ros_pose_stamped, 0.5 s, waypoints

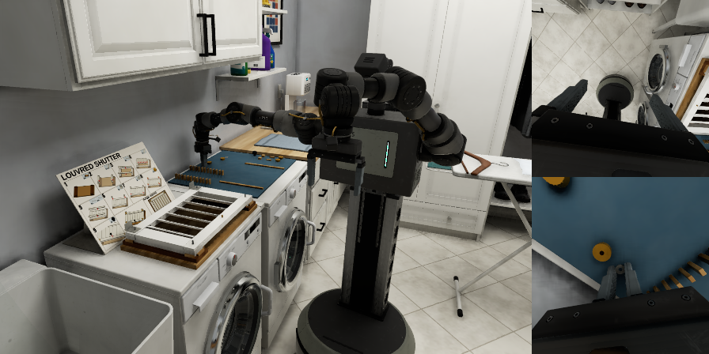R -25 -913 21, 0 0 -100, 42 91 0, 16. L 606 60 335, 0 0 -100, 0 -100 0, 110. Base. Camera 1422 356 692, -80 -48 -37, -52 86 0
right_pose: {position: {x: -0.0250, y: -0.9128, z: 0.0210}, orientation: {x: 0.214, y: 0.977, z: 0.000, w: 0.000}}
right_gripper: {position: 0.0158}
left_pose: {position: {x: 0.6057, y: 0.0596, z: 0.3351}, orientation: {x: -1.000, y: 0.000, z: 0.000, w: 0.000}}
left_gripper: {position: 0.1100}
base: {forward: 0.0000, left: 0.0000, turn_left: 0.000}

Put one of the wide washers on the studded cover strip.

right_pose: {position: {x: -0.0278, y: -0.9026, z: 0.0941}, orientation: {x: 0.214, y: 0.977, z: 0.001, w: 0.000}}
right_gripper: {position: 0.0093}
left_pose: {position: {x: 0.6056, y: 0.0591, z: 0.3352}, orientation: {x: -1.000, y: 0.000, z: 0.000, w: 0.000}}
base: {forward: 0.0001, left: 0.0000, turn_left: 0.000}
